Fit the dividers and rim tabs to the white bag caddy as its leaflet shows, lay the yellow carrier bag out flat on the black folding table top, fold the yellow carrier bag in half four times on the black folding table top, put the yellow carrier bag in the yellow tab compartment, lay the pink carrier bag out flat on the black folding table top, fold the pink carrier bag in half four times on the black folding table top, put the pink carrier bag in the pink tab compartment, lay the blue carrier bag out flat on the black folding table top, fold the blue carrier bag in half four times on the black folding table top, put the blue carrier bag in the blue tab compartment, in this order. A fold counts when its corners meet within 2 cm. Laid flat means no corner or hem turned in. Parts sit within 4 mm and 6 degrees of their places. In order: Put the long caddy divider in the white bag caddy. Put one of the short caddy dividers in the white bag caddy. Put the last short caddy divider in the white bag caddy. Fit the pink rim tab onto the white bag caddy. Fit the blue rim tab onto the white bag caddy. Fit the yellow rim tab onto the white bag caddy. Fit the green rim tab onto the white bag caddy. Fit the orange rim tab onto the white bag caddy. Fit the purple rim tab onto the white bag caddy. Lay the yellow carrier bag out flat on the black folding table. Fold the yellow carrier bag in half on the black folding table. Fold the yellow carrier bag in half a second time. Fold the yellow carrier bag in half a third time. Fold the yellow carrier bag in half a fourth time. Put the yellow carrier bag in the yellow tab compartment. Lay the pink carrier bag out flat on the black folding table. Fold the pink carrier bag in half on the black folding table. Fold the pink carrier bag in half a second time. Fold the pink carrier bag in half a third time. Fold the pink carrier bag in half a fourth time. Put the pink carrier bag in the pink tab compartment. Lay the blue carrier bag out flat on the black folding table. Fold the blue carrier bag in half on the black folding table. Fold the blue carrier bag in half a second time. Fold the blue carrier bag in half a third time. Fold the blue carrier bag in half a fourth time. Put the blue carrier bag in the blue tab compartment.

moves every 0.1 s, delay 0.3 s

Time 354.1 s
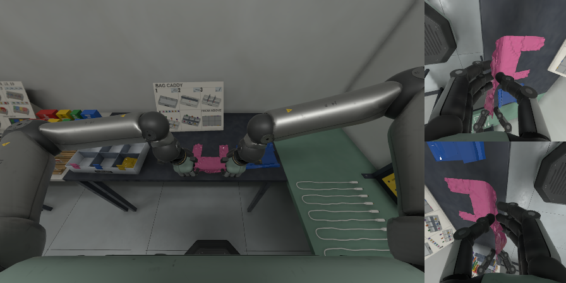C548 R515633333480594529507531405000t500491644i523512646m500508646r477510646e596535315 L477633332518594530503469595000t500509644i523488647m500492646r477490647e392563307 E500549

hold
hold
hold
hold
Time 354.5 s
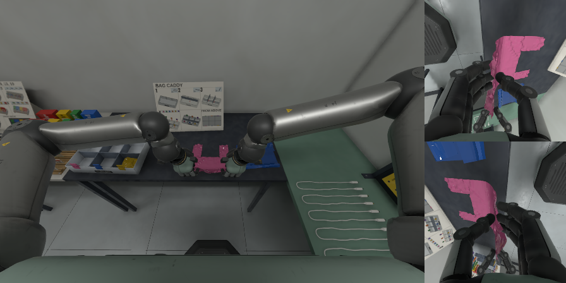C548 R515633333480594529507531405000t500491644i523512646m500508646r477510646e596535315 L477633332518594530503469595000t500509644i523488647m500492646r477490647e392563307 E500549

hold
hold
hold
hold
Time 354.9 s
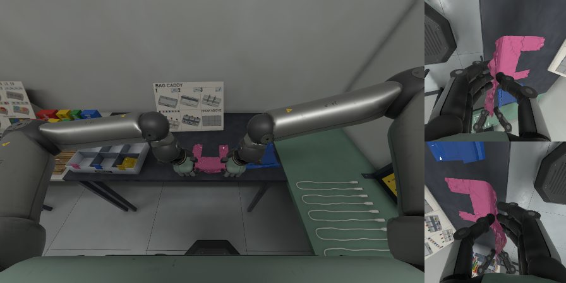C548 R515633333480594529507531405000t500491644i523512646m500508646r477510646e596535315 L477633332518594530503469595000t500509644i523488647m500492646r477490647e392563307 E500549

hold
hold
hold
hold
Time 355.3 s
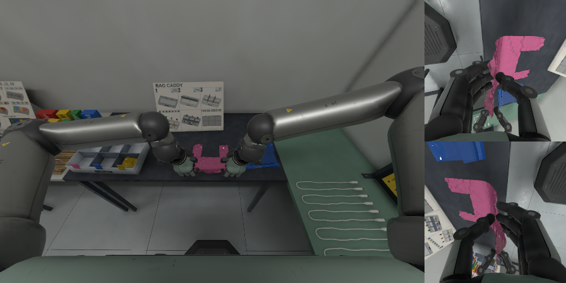C548 R515633333480594529507531405000t500491644i523512646m500508646r477510646e596535315 L477633332518594530503469595000t500509644i523488647m500492646r477490647e392563307 E500549

hold
hold
hold
hold
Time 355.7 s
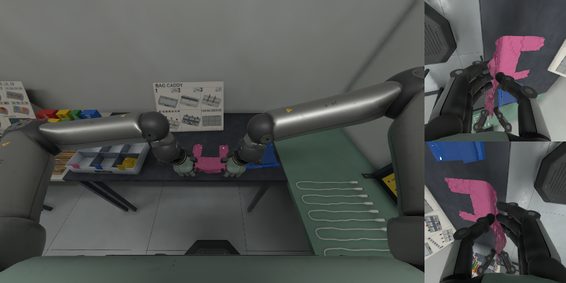C548 R515633333480594529507531405000t500491644i523512646m500508646r477510646e596535315 L477633332518594530503469595000t500509644i523488647m500492646r477490647e392563307 E500549

hold
hold
R500494505498501499500 L501494504497499500500e504489503
R500489510495502499500 L501489510495498501500e505480506
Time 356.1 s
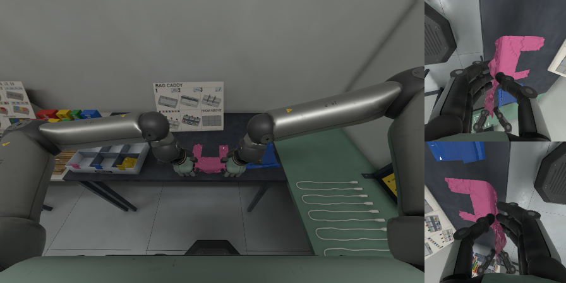C548 R515633333480594529507531405000t500491644i523512646m500508646r477510646e596535315 L477633332518594530503469595000t500509644i523488647m500492646r477490647e392563307 E500549

R500488513494503499500 L501488514494497502500e508475508
R500491514494503498500 L501491513494497502500e508478507
R500492515494502498500 L501491515494497501500e508478506
R500494515494502499500 L500494516494498501500e509479505
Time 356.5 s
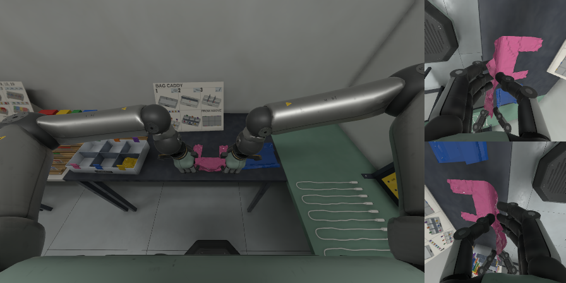C548 R515630336482595525505526404000t500491644i523512646m500508646r477510646e595534315 L477631335517595526502474597000t500509644i523488647m500492646r477490647e393559308 E500549

R500497517493502499500 L500497517493499501500e510480505
R500499518492501500500e489500504 L500499518492500501500e512484507
R500500520491500500500 L500499520491500500500e513486506
R500500521491500500500 L501499521491500500500e516485507
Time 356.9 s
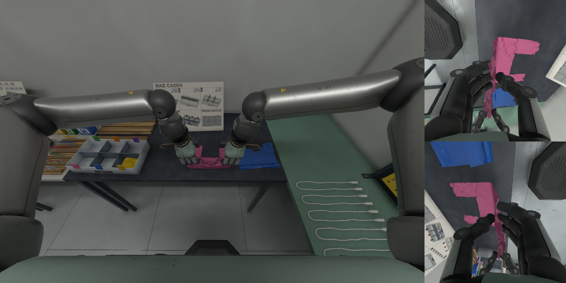C548 R515628343485598516502517401000t500491644i523512646m500508646r477510646e593531316 L477628342514598517498483599000t500509644i523488647m500492646r477490647e397548311 E500549

R501502520492500500500 L500501520492500500500e519487507
R501502520493500500500 L501501520493500500500e520488507
R501505518493500500500 L500505519493500500500e521497508
R500508518493500500500 L500509519493500500500e523503509
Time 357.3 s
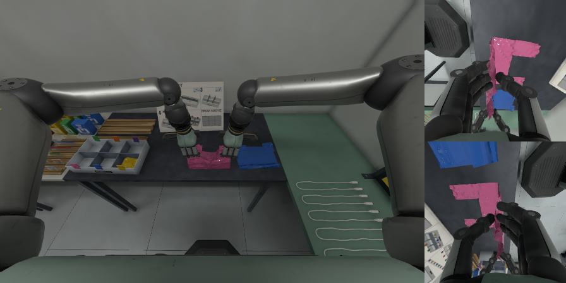C548 R514628351486599503502503400000t500491644i523512646m500508646r477510646e588532318 L477628351514599503498497600000t500509644i523488647m500492646r477490647e403542313 E500549

R500512518494500500500 L500512517493500500500
R500513517494500500500 L500513516494500500500e526505508
R500513514495500500500 L500513515495499500500e526502507
R501513513496500500500 L500513514496500500500
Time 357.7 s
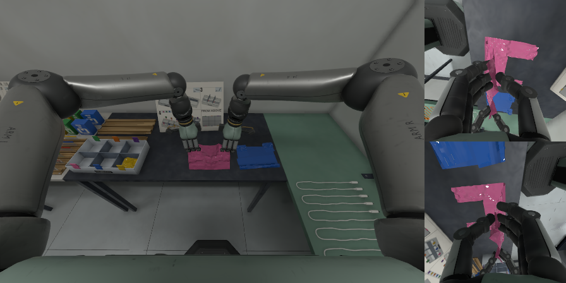C548 R514631360486599492502492400000t500491644i523512646m500508646r477510646e580534321 L477631360514599492499508600000t500509644i523488647m500492646r477490647e412539317 E500549

R501514513497500500500 L500514513497500500500
R500516512497500499500 L500516512497500500500
R499515512498500500500 L500516513498500500500
R500516512499500500500 L500516512
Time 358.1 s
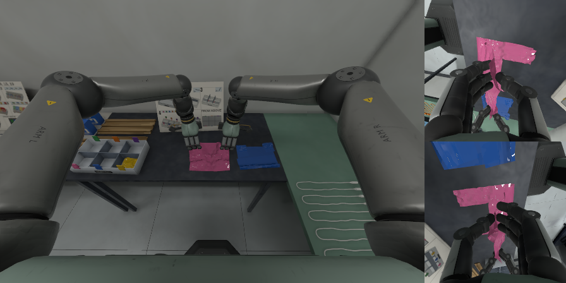C548 R514638367486598484502484401000t500491644i523512646m500508646r477510646e570539323 L477638367515598484499516599000t500509644i523488647m500492646r477490647e423541320 E500549

R501517512 L500516512
R500516512 L500517512500500501500
R500517511 L500517511
R500516510502500500500 L501516510501500500500
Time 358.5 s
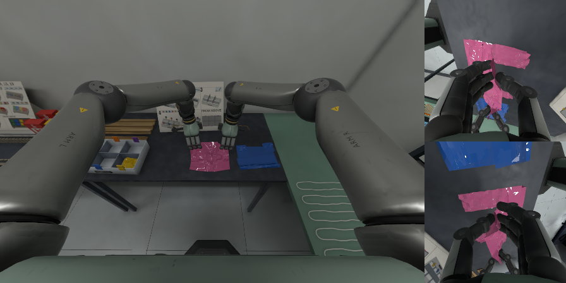C548 R514644372486597480502480402000t500491644i523512646m500508646r477510646e560545324 L477644372515597481498519598000t500509644i523488647m500492646r477490647e433547322 E500549

R500515508 L500516509502500500500
R501515508502500500500 L500516508503500500500
R500515507503500500500 L500515507
R500513506 L499513505502500500500
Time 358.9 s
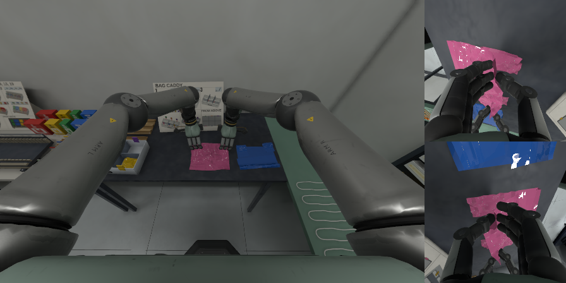C548 R514652377486597481502481402000t500491644i523512646m500508646r477510646e551552324 L477652378515597481498519598000t500509644i523488647m500492646r477490647e444554322 E500549

R501508503 L500507502
R500502499501500500500 L499502499
hold
hold
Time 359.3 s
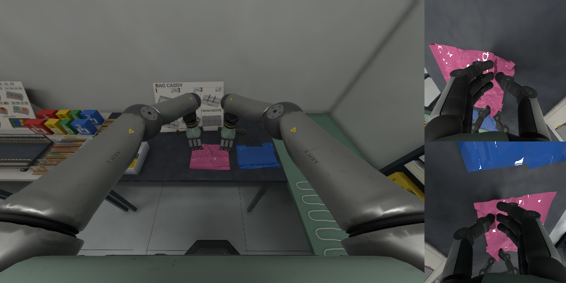C548 R514659382486598483502483401000t500491644i523512646m500508646r477510646e545560323 L477659382515598484499517599000t500509644i523488647m500492646r477490647e451561321 E500549

hold
hold
R501498497 L500498496
R502498496 L499497495
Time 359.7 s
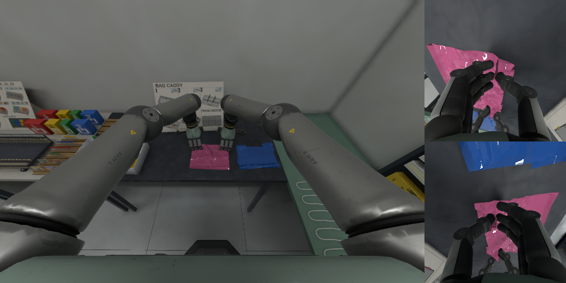C548 R514660382486598484502484401000t500491644i523512646m500508646r477510646e544561323 L477660383514598484499516599000t500509644i523488647m500492646r477490647e452562321 E500549

hold
hold
hold
hold
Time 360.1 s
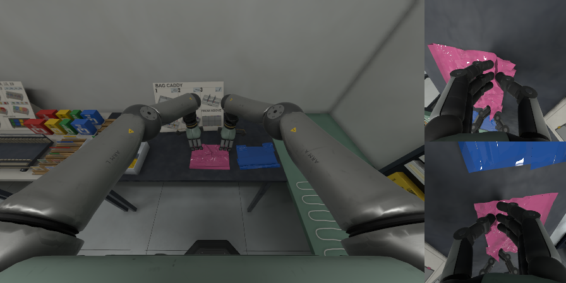C548 R514659382486598484502484401000t500491644i523512646m500508646r477510646e545560323 L477659382514598484499516599000t500509644i523488647m500492646r477490647e451562321 E500549

hold
hold
hold
hold
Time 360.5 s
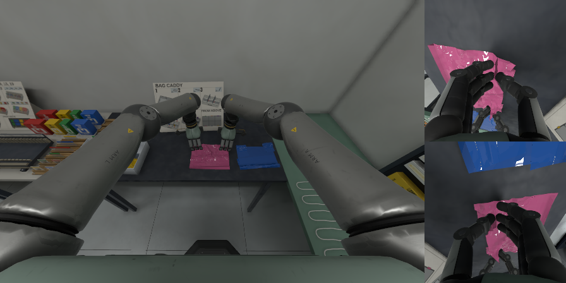C548 R514659382486598484502484401000t500491644i523512646m500508646r477510646e545560323 L477659382514598484499516599000t500509644i523488647m500492646r477490647e451561321 E500549

hold
hold
hold
hold
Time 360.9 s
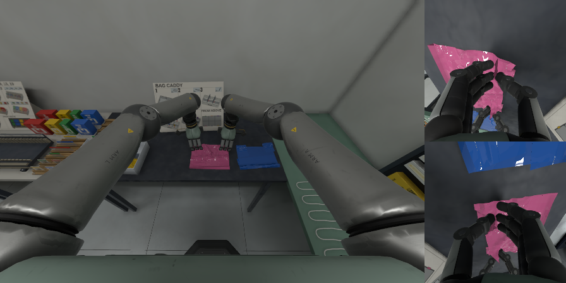C548 R514659382486598484502484401000t500491644i523512646m500508646r477510646e545560323 L477659382514598484499516599000t500509644i523488647m500492646r477490647e451561321 E500549

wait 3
R501499497501500500500t500495500m500504500r500502500 L500499497501500500500t500504501m500496500r500498500
R501499498t500490500i500503500m500508501r500505500 L500499498t500509501i500497500m500491500r500495500
R501499500502500500500t500487500i500507500m500512501r500509500 L499499499502499500500t500513500i500493500m500488500r500491500
R500499501503500500500t500487500i500510500m500512500r500511500 L499499500503499500500t500513500i500490500m500488500r500489500
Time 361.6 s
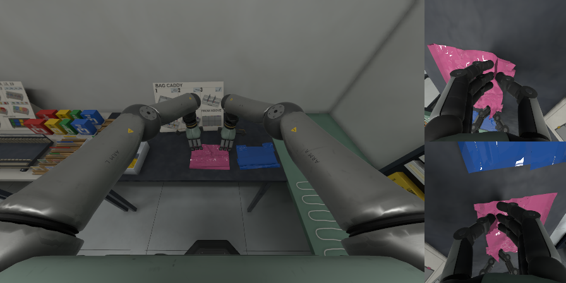C548 R514659382486598484502484401000t500491644i523512646m500508646r477510646e545560323 L477659382514598485499516599000t500509644i523488647m500492646r477490647e451561321 E500549

R500498503504500500500t500488500i500512500m500511500r500512500 L499498503504500500500t500512500i500488500m500489500r500488500
R500498506504500500500 L500498506505500500500
R501498507505500500500 L500498507505500500500i500495500
R501497505505500500500t500498500 L499497505505500500500
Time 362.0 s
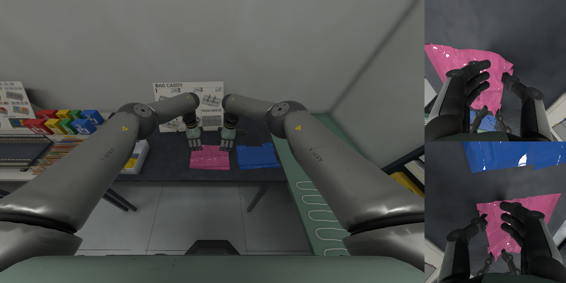C548 R514659383486598488502488401023t500479645i523519646m500520646r477519646e547559323 L477659383514598488498512599023t500521645i523481647m500481646r477481647e448561321 E500549

R501490503504501500500 L499490503504500500500
R500483500503500500500 L500483500503500500500
R500480499503500500500 L500479498503500500500
R501481497503500500500 L499481496502500500500
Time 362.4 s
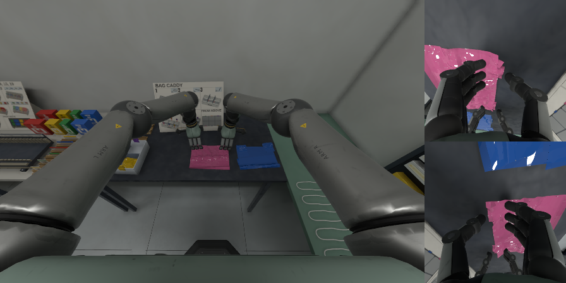C548 R514658387486599494502494400034t500473645i523525647m500525647r477525646e550558324 L477659387514599495498505600035t500527645i523475647m500475646r477475647e445559322 E500549

R501488494504500499500 L499488494504500501500
R500495490505500498500 L501495490506500502500
R497498483506500498500 L503497483507500502500
R496498477507500498500 L504497476507500502500
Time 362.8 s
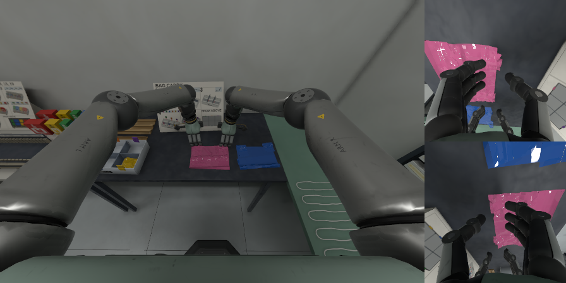C548 R514651387486599498502499400035t500473645i523526647m500525647r477526646e556551325 L477651387514599499498502600035t500527645i523475647m500475646r477474647e438553322 E500549

R495498470507501498500 L505497469507500502500
R494497465507501498500 L506497464507500502500
R494498460507500498500 L507498460506500502500
R494499461506500498500 L506499460506500502500
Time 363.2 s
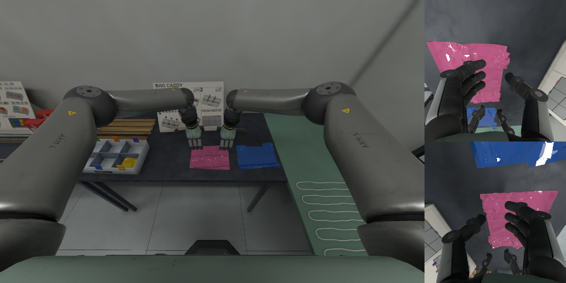C548 R513650379489599509502509400035t500473645i523526647m500525647r477526646e567547324 L478650379510599510498490600035t500527645i523475647m500475646r477474647e426549321 E500549

R496500475 L504500474
L502500490
R500500499500500500500 L500500499
hold
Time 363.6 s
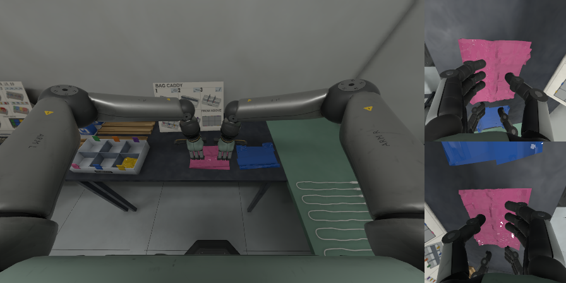C548 R511650364492598519502519402035t500473645i523526647m500525647r477526646e576545323 L481650364507598519498481598035t500527645i523475647m500475646r477474647e416548319 E500549

R501499499
hold
hold
R500499500 L500500500
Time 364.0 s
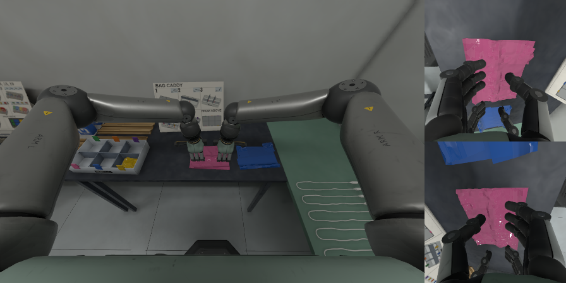C548 R511650363492598519501519402035t500473645i523526647m500525647r477526646e576545323 L481650363507598519498481598035t500527645i523475647m500475646r477474647e415548318 E500549

R499499501 L500500501
hold
hold
hold
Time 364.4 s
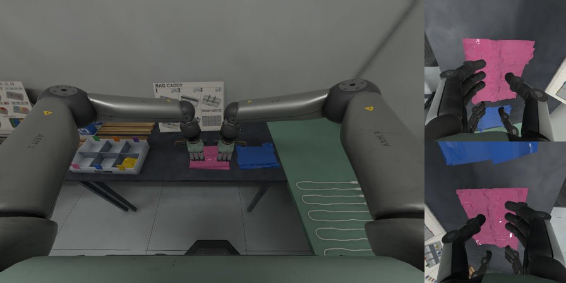C548 R511650364492598519501519402035t500473645i523526647m500525647r477526646e576545323 L481650363507598519498481598035t500527645i523475647m500475646r477474647e415548319 E500549

R498507490500500498500 L499508493500499503500
R496515483500501496500 L497516487500499505500
R496518485500501495500 L497518488500499505500
R497515491500500496500e484507503 L498515493501499504500
R498514495500500497500e488506502 L499514496
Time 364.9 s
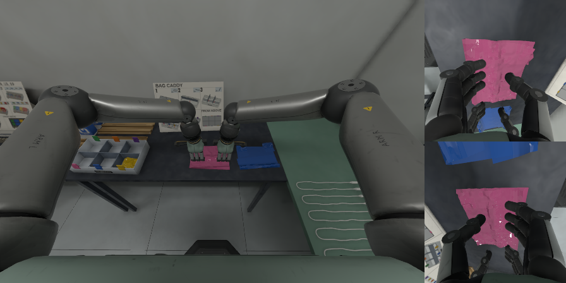C548 R510651363493598519502519402035t500473645i523526647m500525647r477526646e575546323 L481651363506598519498481598035t500527645i523475647m500475646r477474647e416549319 E500549

R500512498e494507501 L501512498
R500510498 L501509499
R500506499 L500505499
R500503499 L499501499
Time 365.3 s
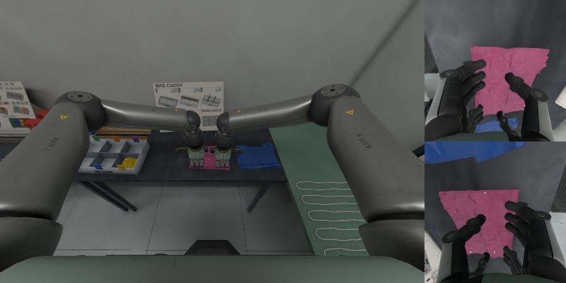C548 R509658358499598519502519402035t500473645i523526647m500525647r477526646e569549324 L480659359500598519498481598035t500527645i523475647m500475646r477474647e420552320 E500549

R500500500i500501501m500502501r500501501 L499497500
R500492501 L500489501
R501484502m500503501r500502501 L500481502500501500500
R501483505503500500500m500501500 L500484502501507499500e496487499
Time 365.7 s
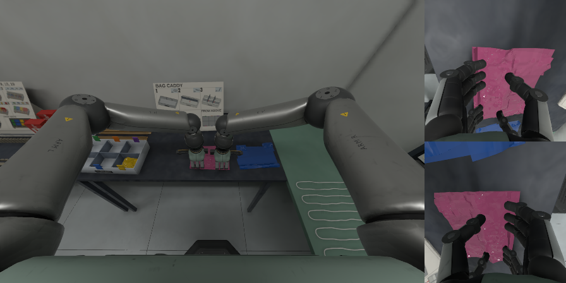C548 R509660359500598519502519402033t500473645i523524646m500524646r477524646e568550325 L480661360500598519498481598035t500527645i523475646m500475646r477475646e420554321 E500549

R502489509505500500500r500500501 L500492503503513498500
R505494519506500500500r500499500 L500496505503517498500
R507497528507500500500r500499500 L499497508503518498500
R508498533508500500500 L500498509503518498500
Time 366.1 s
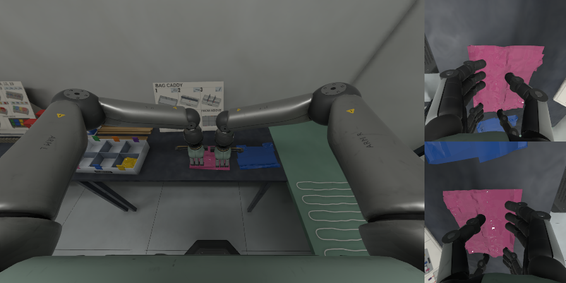C548 R509656359500598519502519402035t500473645i523526647m500526647r477526647e569547324 L480656360501598519500481598035t500527645i523475646m500475646r477475647e419550319 E500549

R509498533508500500500 L501499509503517498500
R508497529507500500500 L501498511503518498500
R507498523507500500500 L501497512504518498500
R504500513506500500500 L501498512504518497500
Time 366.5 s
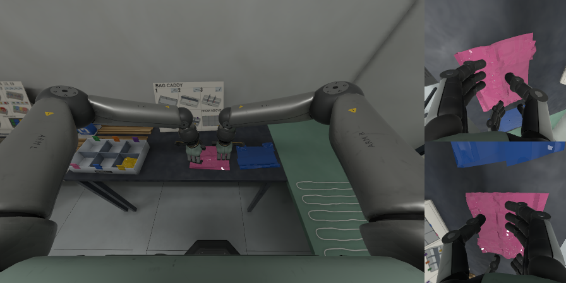C548 R512654371500595530502530405035t500473645i523526647m500526647r477526647e570547324 L480654364510597523527475593035t500527645i523475646m500475646r477475647e414548318 E500549

R502502505505500500500 L500499511503518497500
R500505501 L500499511503518498500
R500509499e496506500 L501498511503518498500
R500512498501500501500e497507502 L501498510503518498500
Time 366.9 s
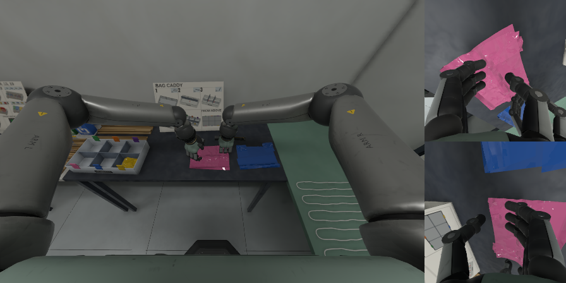C548 R514654381499593538502538408035t500473645i523526647m500526647r477526647e570548324 L480654368518595524548470583035t500527645i523475646m500475646r477475647e411547317 E500549

R500513498 L500499508504518498500
R500509498501500500500 L500499506504518498500
L500499505503517497500
Rr500502500 L500500503502514498500
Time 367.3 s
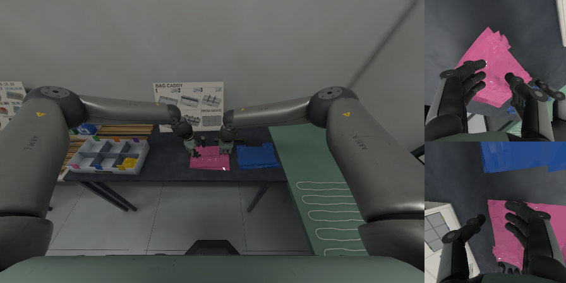C548 R514657383499591541502541409035t500473645i523526647m500526647r477526647e570550324 L481654374527594522567465565035t500527645i523475646m500475646r477475647e410547317 E500549

Rm500502501 L500502501502510499500
Ri500503501m500503501r500504501 L501506500501507499500
Ri500504501 L500510499500505499500
Rm500504502r500505502 L500512499501503499500
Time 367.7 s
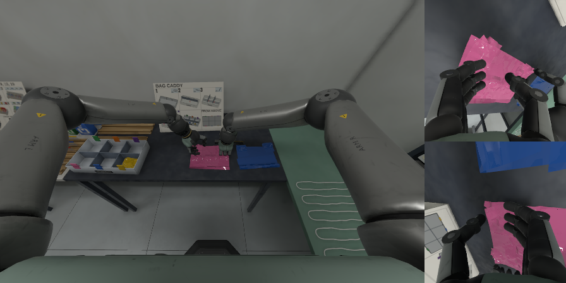C548 R514660383499591542502542409033t500473645i523523646m500524646r477523646e570551324 L481654377536592518582460542035t500527645i523475646m500475646r477475647e410548317 E500549

Ri500505501 L500514498501503499500
Rm500504502 L501509498
Rr500505501
Ri500504501m500505501r500505501 Lm500499501
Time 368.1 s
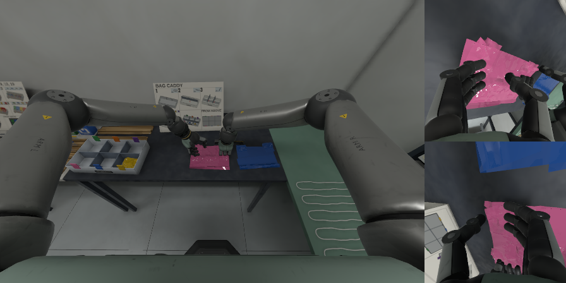C548 R514660383499591542502542409033t500473645i523524646m500524646r477523646e570551324 L481658377539591516584458534035t500527645i523475646m500475646r477475647e410550317 E500549

Rr500506501
Ri500505501 Li500498501r500498501
Lm500498501
hold
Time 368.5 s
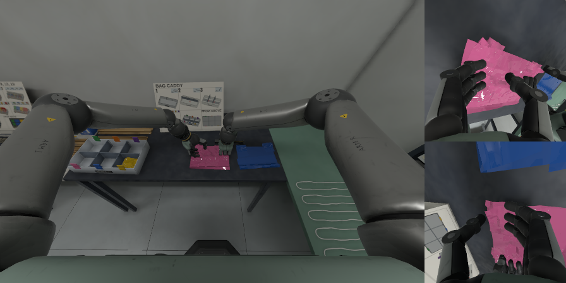C548 R514659383499591542501542409034t500473645i523525646m500525646r477525646e570551325 L481660377539591516585458532034t500527645i523475646m500476646r477476646e410552318 E500549

Rm500505502r500506502
R501503498 Lm500498501r500498501
R501502498m500506502 L500501499i500498501r500497501
R501502498 Lm500497501
R501501498i500503501r500506501
R500500499500499500500 L500500497500498500500i500497501
R499499500500496500500m500505501 L499499495500496500500i500497500
R498499501500492500500 L499499493500492500500
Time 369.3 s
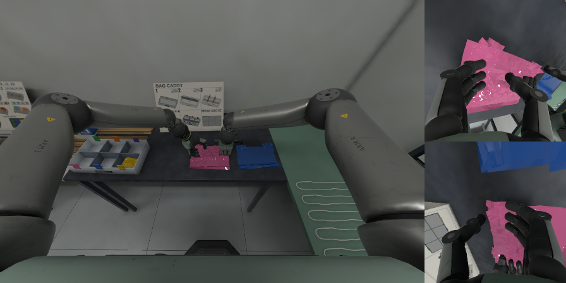C548 R514659383499591542501542409035t500473645i523527647m500525647r477525647e570551324 L481660377539591515585458532035t500527645i523475647m500475647r477475647e410551317 E500549

R496500502500489500500m500503500 L499500490500489500500m500498500
R495501503500487500500i500499500r500502500 L499500488500487500500i500500499
R494500504500486500500i500498500m500501500r500501501 L498500488500486500500i500501500
R493500504500486500500i500497500r500500501 L499501488500486500500
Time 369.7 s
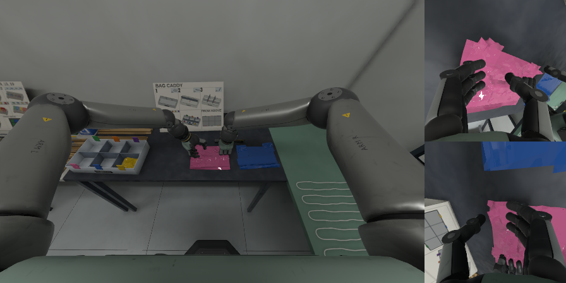C548 R513659383496591542507542410037t500473645i523528647m500528648r477528647e571550324 L481659375538591518582458538036t500527645i523474647m500474647r477474647e408551316 E500549

R493501504500486500500i500498499r500499500 L500501488500486500500r500499500
R493501503501486500500m500499500 L500501488500486500500i500501500m500499500
R492500502501486500500 L500501488500486500500m500499500
R491500502500486500500m500499500r500499500 L500500488500486500500
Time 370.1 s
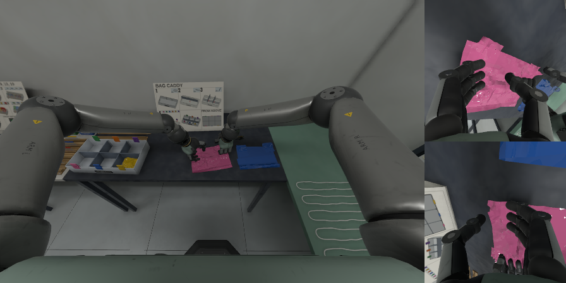C548 R510659385488591540525542413038t500473645i523527647m500528647r477528647e572549324 L480660371534591525573458554036t500527645i523474647m500474647r477474647e404552315 E500549

R490500502500486500500 L501500488500486500500r500498500
R491500501500486500500 L501501488500487500500
R491500501500486501500 L501500488500487500500m500499500
R490500500500486501500m500500499 L502500488500486500500
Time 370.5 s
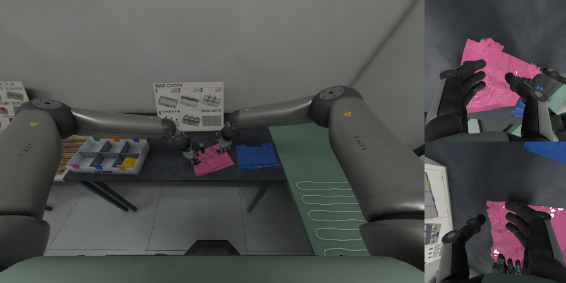C548 R506659386480591537543542420036t500473645i523526646m500527647r477527647e571549324 L480660366528591532560457568036t500527645i523475647m500474646r477475647e403553314 E500549

R490500499500486500500 L503501489500486500500
R489500499500486500500 L503501489500486500500
R489500499500487500500 L503500489500486501500m500499501
R489500498501487500500 L503501489500486501500i500499500
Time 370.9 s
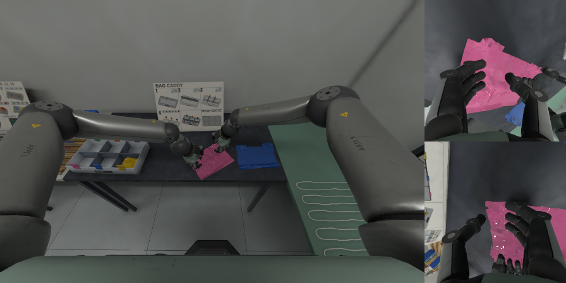C548 R502659387472591532559542431035t500473645i523526646m500526647r477525647e570549324 L480660361521590537544457579035t500527645i523475646m500474646r477474646e403555314 E500549

R488500497501486501500m500500501r500501500 L503501489500486500500r500498501
R487501497500486501500 L501500489500487500500
R485501497500486500500r500502500 L500501489500486500500
R484500496500486500500 L500501490500486500500m500498501
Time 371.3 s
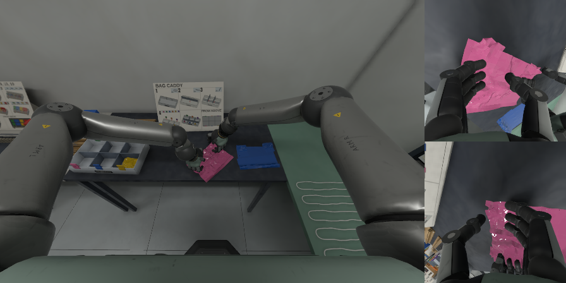C548 R498659387467591526571542443035t500473645i523526646m500526646r477525647e566549325 L481660358514591540529458586035t500527645i523475646m500475646r477475646e407557316 E500549

R483501495500487500500 L499501490500486501500m500497501
R482501494500487500500r500502500 L498501490500486501500
R481501493500486500500 L497501491500486501500
R480500493500486500500 L496501491500486500500r500497501
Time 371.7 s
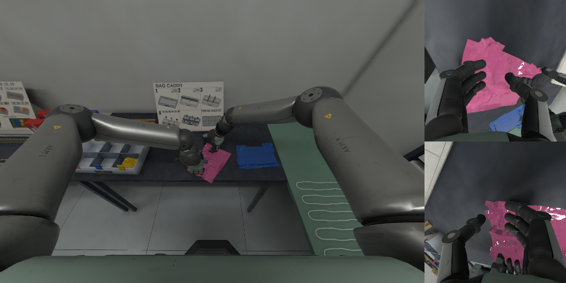C548 R491659385461591518582542462034t500473645i523526646m500525646r477525646e562550325 L481660353505590542508457590034t500527645i523475646m500476647r477475646e412559317 E500549

R479500493500487500500i500500501 L496501491500486500500m500496501
R478501493500487500500r500502501 L495501491499486501500
R478501492500486501500m500502501 L495501492499486501500
R480501492500487501500 L495501493500488501500
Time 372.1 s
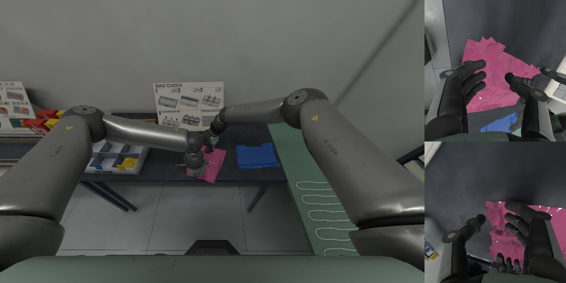C548 R483659383459591510588542477034t500473645i523525646m500525646r477525646e554551325 L480660350496590543491457590034t500527645i523475646m500476647r477475646e417561319 E500549

R485501493500491500500i500501500 L496501495500491501500m500495500r500497501
R489501494500494500500 L497501496500493500500
hold
Rm500502500r500501501 Lr500497501
